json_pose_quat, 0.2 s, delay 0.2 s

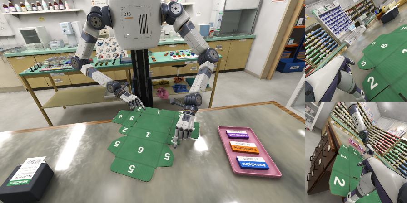R 268 -51 30, 25 31 -92, 57 72 40, 72, tips 15 -13 123, 16 105 124, 6 43 75, -10 40 66, -22 39 60. L 581 140 33, 31 -21 -93, -77 51 -38, 73, tips 13 13 122, 16 -105 124, 6 -44 75, -10 -40 66, -21 -39 60. Base. Camera 1041 -15 569, -84 7 -53, 12 99 -5
{"right": {"position": [0.268, -0.051, 0.030], "rotation": [0.069, 0.324, 0.923, 0.194], "gripper": 0.072, "thumb": [0.015, -0.013, 0.123], "index": [0.016, 0.105, 0.124], "middle": [0.006, 0.043, 0.075], "ring": [-0.010, 0.040, 0.066], "little": [-0.022, 0.039, 0.060]}, "left": {"position": [0.581, 0.140, 0.033], "rotation": [0.091, -0.464, 0.865, -0.170], "gripper": 0.073, "thumb": [0.013, 0.013, 0.122], "index": [0.016, -0.105, 0.124], "middle": [0.006, -0.044, 0.075], "ring": [-0.010, -0.040, 0.066], "little": [-0.021, -0.039, 0.060]}, "base": [0.000, 0.000, 0.000]}

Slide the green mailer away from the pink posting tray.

{"right": {"position": [0.282, -0.104, 0.030], "rotation": [0.067, 0.314, 0.927, 0.195], "thumb": [0.015, -0.012, 0.123], "index": [0.016, 0.106, 0.124], "ring": [-0.010, 0.040, 0.067], "little": [-0.021, 0.039, 0.060]}, "left": {"position": [0.522, 0.142, 0.031], "rotation": [0.073, -0.401, 0.898, -0.167], "gripper": 0.075, "thumb": [0.015, 0.015, 0.122], "index": [0.016, -0.106, 0.124], "middle": [0.006, -0.044, 0.074], "ring": [-0.010, -0.040, 0.067]}}
